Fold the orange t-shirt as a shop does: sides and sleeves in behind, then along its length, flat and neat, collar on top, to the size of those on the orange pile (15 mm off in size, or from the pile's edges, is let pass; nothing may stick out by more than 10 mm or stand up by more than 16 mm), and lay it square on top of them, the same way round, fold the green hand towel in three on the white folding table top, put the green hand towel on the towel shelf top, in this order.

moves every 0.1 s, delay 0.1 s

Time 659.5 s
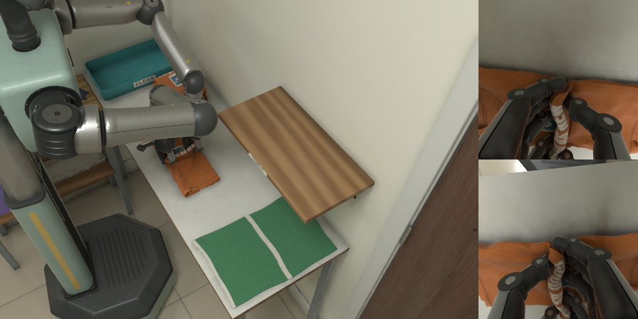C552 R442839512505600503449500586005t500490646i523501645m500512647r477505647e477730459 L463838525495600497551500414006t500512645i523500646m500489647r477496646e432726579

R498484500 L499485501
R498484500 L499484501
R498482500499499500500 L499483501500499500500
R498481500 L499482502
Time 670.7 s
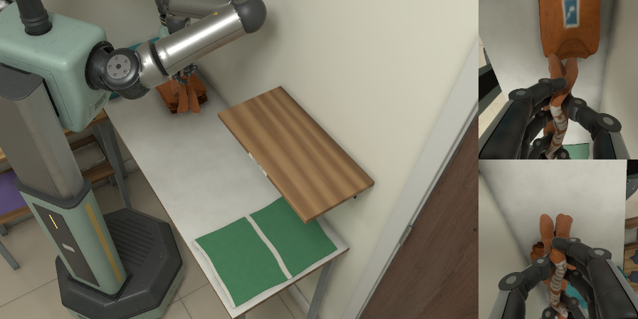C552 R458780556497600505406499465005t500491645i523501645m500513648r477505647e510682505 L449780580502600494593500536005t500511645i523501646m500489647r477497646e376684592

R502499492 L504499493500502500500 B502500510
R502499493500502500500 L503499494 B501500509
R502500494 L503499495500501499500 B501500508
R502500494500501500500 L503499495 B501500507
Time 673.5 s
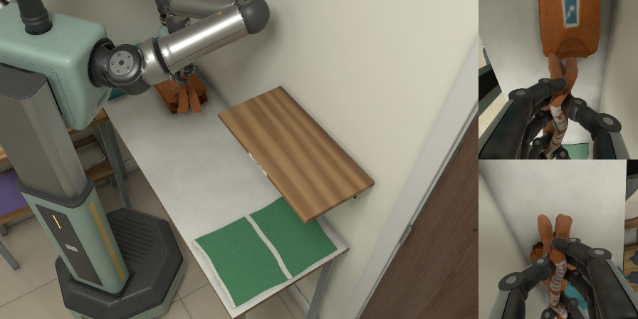C552 R458780556497600505406500465005t500491645i523501645m500513648r477505647e512684507 L449779580502600494593500536005t500511645i523501646m500489647r477497646e376684589

R500499500500497499500 L497499499500497499500
R502499501500494499500 L496499498500494499500
R503499502500493499500 L496499498500492499500
R503499502500492498500 L496499498500491499500
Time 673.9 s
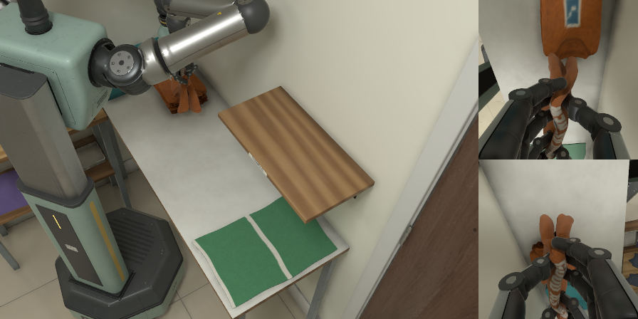C552 R459780556498600505408500460005t500491645i523501645m500513648r477505647e512684507 L448779579503600494592499540005t500511645i523501646m500489647r477497646e375684590

R503499502501491498500 L495500497500491499500
R503499502501490498500 L495500497501490498500
R504500503500489498500m500489496 L495500496501489498500
R504500503500488498500 L496499496500489498500
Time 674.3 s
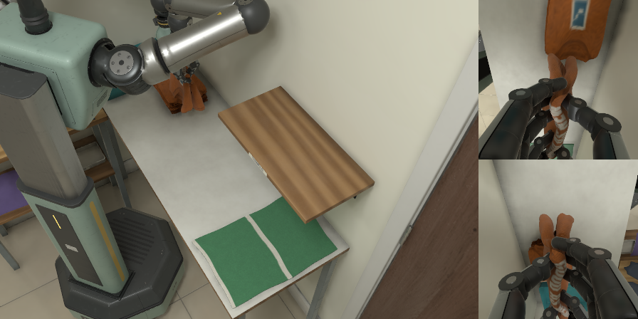C552 R461780558499600506414502449005t500491645i523501645m500513648r477504647e512684507 L447780578506600495585497552005t500511645i523502646m500488647r477497646e372685593

R505499503500488498500 L496499496500488498500
R505499503501488498500 L496500496500488498500
R505500504501487497500 L496500495500487498500
R504500504500487497500e499497503 L496500495500487498500
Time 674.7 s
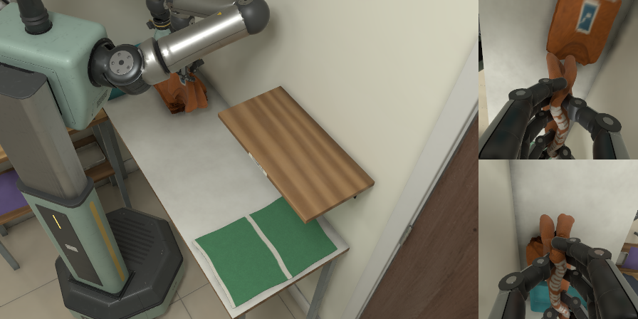C552 R463780559501600506424504436005t500491645i523501645m500513648r477504647e512684507 L446780577509600497576495565005t500511645i523502646m500488647r477497646e369687595

R504500504500487497500e500496501 L497500495500486498500
R505499504501486498500 L497500495500486498500
R505500503501486498500 L498500495501486498500
R505500504501486497500 L498501495501486498500
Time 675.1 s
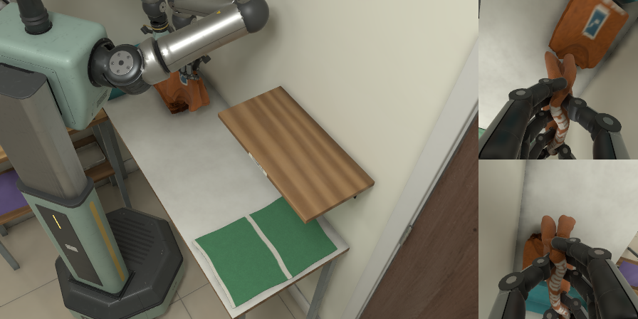C552 R466780561503600507441507420005t500491645i523501645m500513648r477504647e512683507 L445780575513599500559492581005t500511645i523502646m500488647r477497646e368689597

R505500504500485497500 L499501495500485498500
R505500504500485497500 L499501496500485497500
R504501504500485497500 L500501496499485497500
R504501505499485497500 L500502495499485498500e501502500
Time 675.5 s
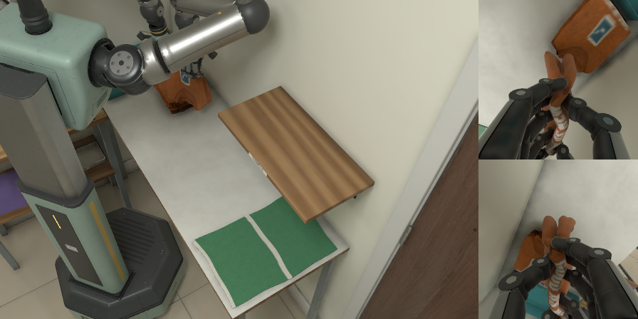C552 R469781563505600509460510409005t500491645i523501645m500513648r477504646e512684507 L446781573516599504539490591005t500511645i523502645m500488647r477497646e368691597

R505502506499485497500 L501502494499485498500e504497497
R505502506499486497500 L502502493499485497500e504494496
R504503505499486497500 L503503492499485497500e504499497
R503504505499485497500 L502504492499486498500e506505497
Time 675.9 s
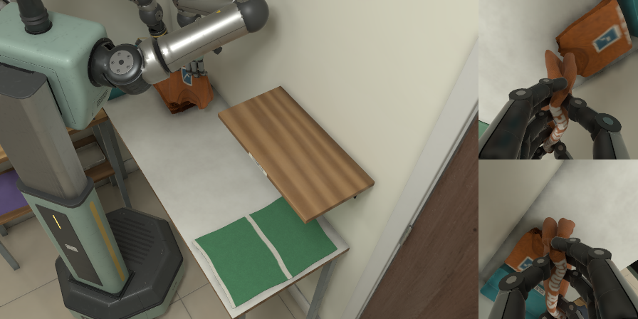C552 R471782566507599508482509402005t500491645i523501645m500513648r477504646e512684509 L447782571519598506517491598005t500511645i523502645m500488647r477497646e369690597

R502504506499485497500e497498508 L502504492498486498500e506507497
R502504507499486498500e496498508 L502504493498486497500
R502504507499486498500 L502505493499486497500
R502505505499487497500 L502506492499487498500
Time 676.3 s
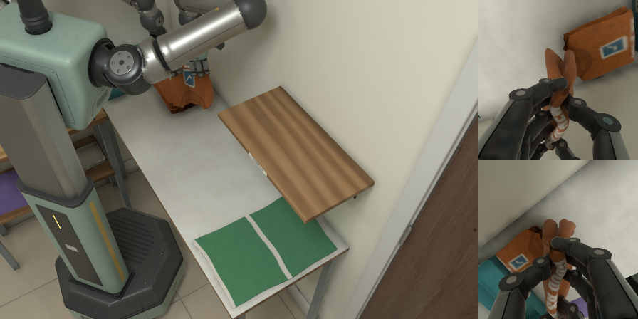C552 R473784569509599508504508400005t500491645i523501645m500513648r477504646e510683512 L448784568521598508495493600005t500511645i523502645m500488647r477497646e371692596

R502505505499487497500 L503505492499487498500
R502505504499488498500 L503505492499487498500
R501506504499488498500 L502506493499488498500
R500507504499488498500 L502507493499489498500
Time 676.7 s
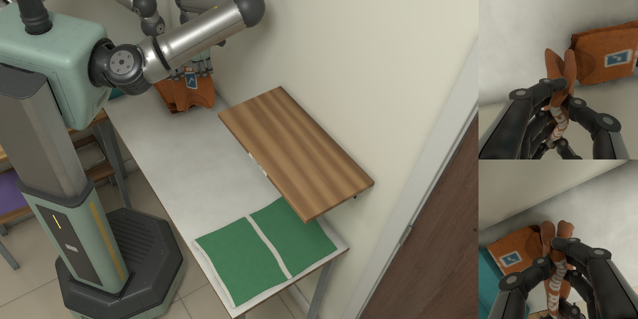C552 R475787571510599508522506403005t500491645i523501645m500513648r477504646e510684514 L450787566522597510478494597005t500511645i523502645m500488647r477497646e375696594

R500507504499490498500 L502507495499490498500
R500508503499490498500 L503509495499490498500
R500509503499491498500 L503509496499490498500
R500509502499491498500 L503509495499491498500
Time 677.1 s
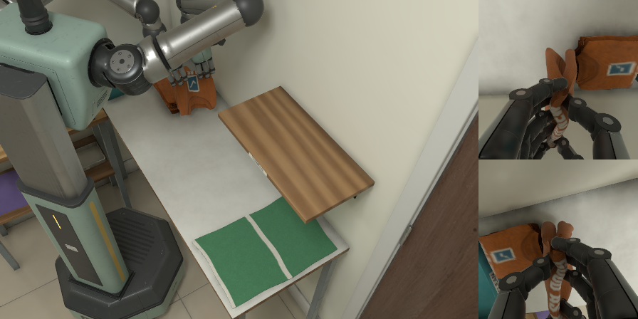C552 R475791573512599508540503408004t500491645i523501645m500513648r477504646e509685517 L452791563522597513460497592005t500511645i523502645m500488647r477497646e377700592

R499508502499492498500 L502508496499492498500
R499507502499493499500 L502507496499494499500
L501504498500496499500
R499500500
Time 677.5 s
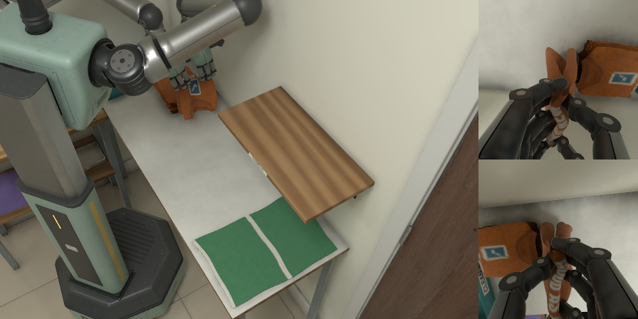C552 R476795574513599508551500414004t500491645i523501645m500513648r477504646e508687520 L454795562523596513450500586005t500511645i523502645m500488647r477497646e380703591

hold
hold
L498498499
hold
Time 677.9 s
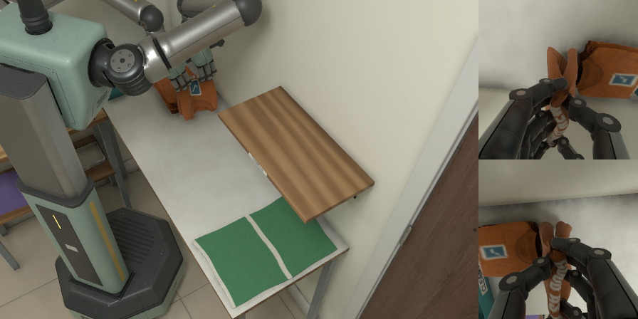C552 R476795575512599508551500414004t500491645i523501645m500513648r477504646e508687520 L454795562523596514448500586005t500511645i523502645m500488647r477497646e380704591

R498499500
hold
hold
hold
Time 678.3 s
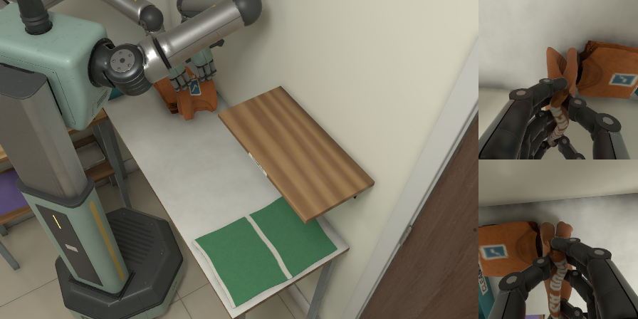C552 R475795575512599508551500414004t500491645i523501645m500513648r477504646e508687520 L454795562523596514448500586005t500511645i523502645m500488647r477497646e380704591

hold
hold
hold
hold
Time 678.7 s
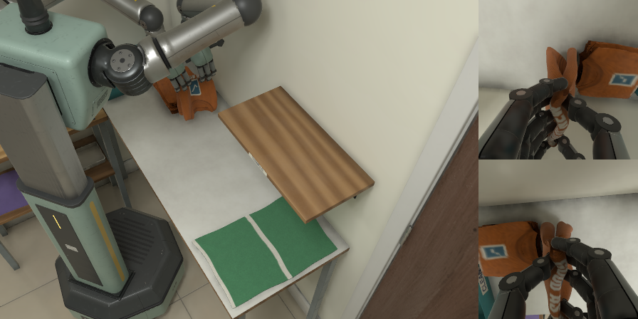C552 R475795575512599508551500414004t500491645i523501645m500513648r477504646e508687520 L454795562523596514448500586005t500511645i523502645m500488647r477497646e380704591

hold
hold
hold
hold
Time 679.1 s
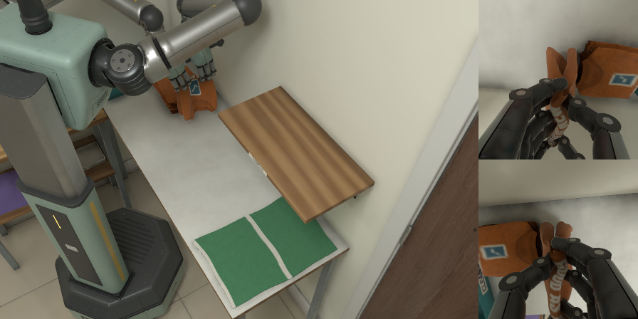C552 R475795575512599508551500414004t500491645i523501645m500513648r477504646e508687520 L454795562523596514448500586005t500511645i523502645m500488647r477497646e380704591

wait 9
R497498502 L497499502
R496498505500500499500 L495499505
R495499507e494497510 L494499507
R494499507e494497509 L494500507
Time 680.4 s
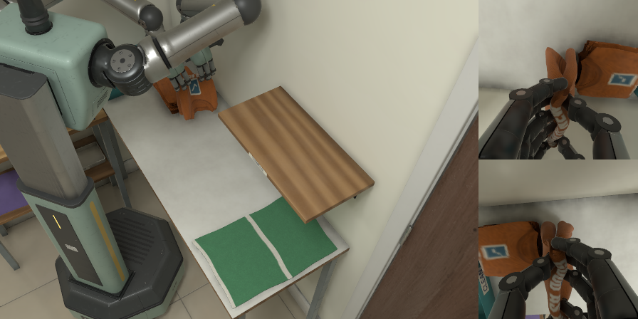C552 R475795576513599508551500414004t500491645i523501645m500513648r477504646e507687522 L453795563523596514448500586005t500511645i523502645m500488647r477497646e379703592

R494499508 L494500507
R494500508501500499500 L493499508500500499500
R494499508 L493499509
R493499509 L493500509
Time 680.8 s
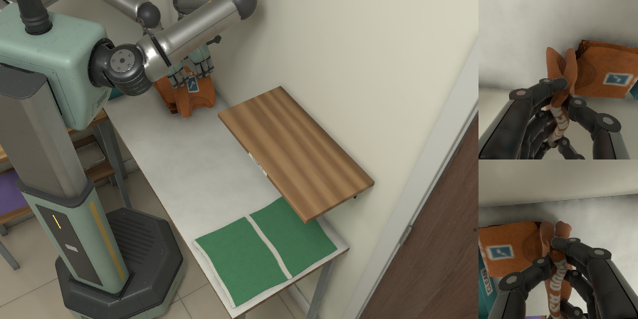C552 R473795579514599508551500414004t500491645i523501645m500513648r477504646e504686526 L451795566524596514448500586005t500511645i523502645m500488647r477497646e376704594

R493500510 L493499509
R493500510 L493499510501500499500
R493500510500499499500 L492500511
R492500510 L492500511
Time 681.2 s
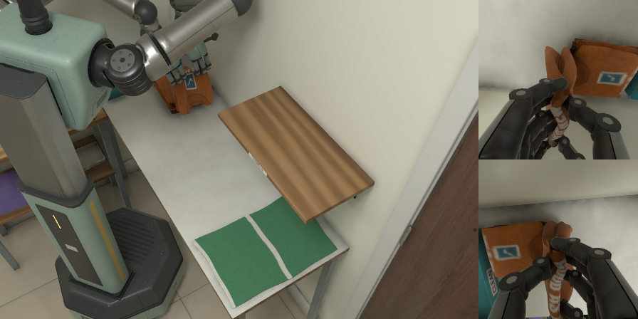C552 R470795584514599508551500414004t500491645i523501645m500513648r477504646e502686530 L449796571524596514449500586005t500511645i523502645m500488647r477497646e372704597

R492500511501500499500 L491500511e492497505
R493500512 L491500511
R493500511501500499500 L492500512501500499500
R492500511 L492501512
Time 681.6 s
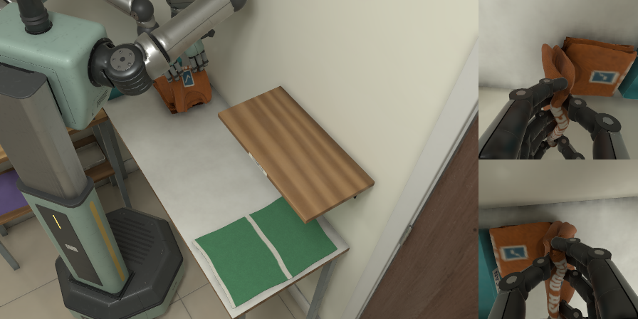C552 R468796589515598509552500414004t500491645i523501645m500513648r477504646e498686535 L446796576524596515449500586005t500511645i523502645m500488647r477497646e368703599

R492500512 L492501512500500499500
R492501513500500499500 L491501512500500499500
R492502513501500498500 L491502512500500498500
R492503512501500498500 L492504512
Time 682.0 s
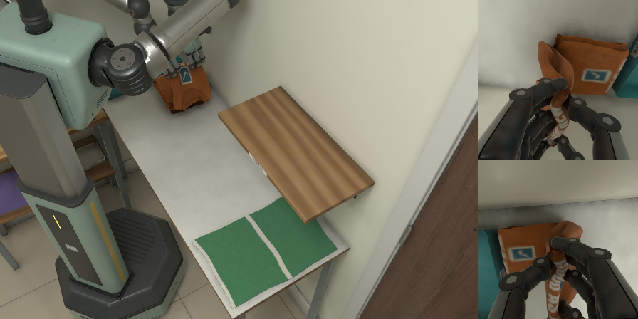C552 R465797595516598509552499414004t500491645i523501645m500513648r477504646e494687540 L443797582526595515449500586005t500511645i523502645m500488647r477497646e363703602

R493504512 L492505513501500499500
R493505512500500498500 L492505513501500498500
R493505511 L492505512
R493506511500500498500 L492505511
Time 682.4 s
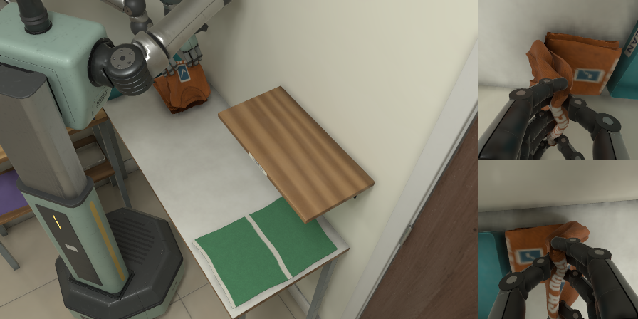C552 R462799600518598509552498414004t500491645i523501645m500513648r477504646e489689546 L440799587528595515449501586005t500511645i523502645m500488647r477497646e357705605

R493506511 L493506510500500498500
R493507510500500499500 L493507509
R494508509499500498500 L493508509499500498500
R495508509 L493508509
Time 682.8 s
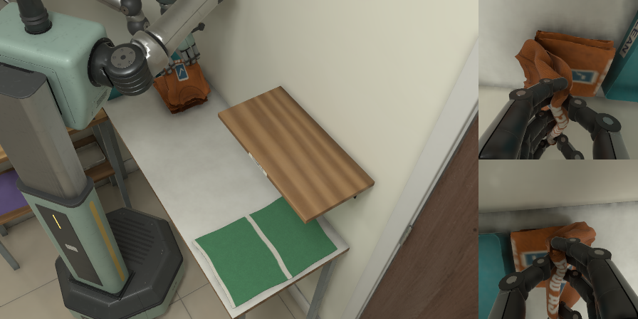C552 R459802605520598509552497414004t500491645i523501645m500513648r477504646e485691551 L438802592530594515449503586005t500511645i523502645m500488647r477497646e352707607

R494508508500500498500 L493508509499500499500
R495509507 L494509508499500498500
R495510507499500499500 L494509507
R495509507499501499500 L495509506499500499500
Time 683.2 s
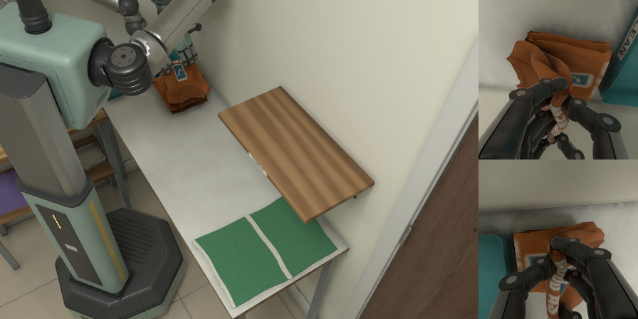C552 R457806609523597508551495414004t500491645i523501645m500513648r477504646e479694555 L436807596532594513449506586005t500511645i523502645m500488647r477497646e347710609

R496509506499500498500 L495509506499500499500
R496508505499500498500 L495508506499500499500
R496507504 L495507505499500499500
R496507504499500499500 L496507504499500499500e495504501
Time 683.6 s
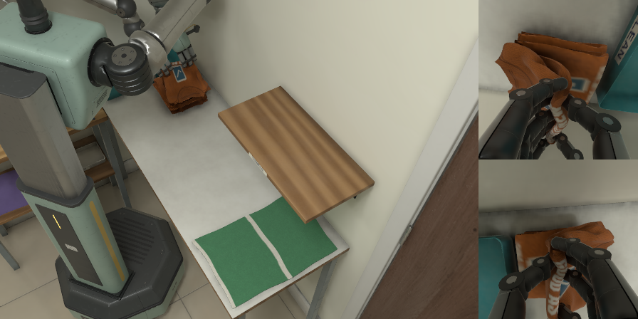C552 R456810612524597506551492414004t500491645i523501645m500513648r477504646e474698559 L434810599533594512450507586005t500511645i523502645m500488647r477497646e344713610

R498507504 L496507503499500499500e495504501
R497507504499500500500 L496507503e495505501
R498506502 L497506503500500499500e496503501
R498505502500500499500 L498504502500501499500e498504500
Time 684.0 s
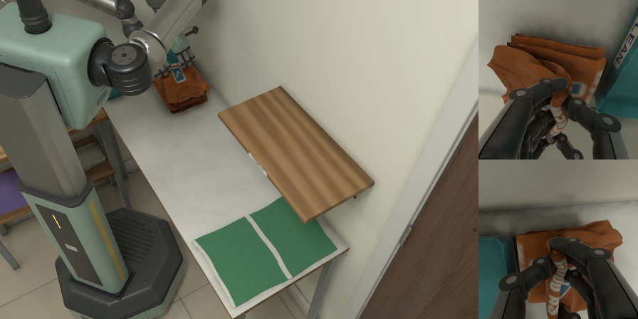C552 R454814614525597504551490414004t500491645i523501645m500513648r477504646e471701561 L433814601534593510450510586005t500511645i523502645m500488647r477497646e342715610

R499503501500500499500 L498502500e496503501
L498500499
hold
hold
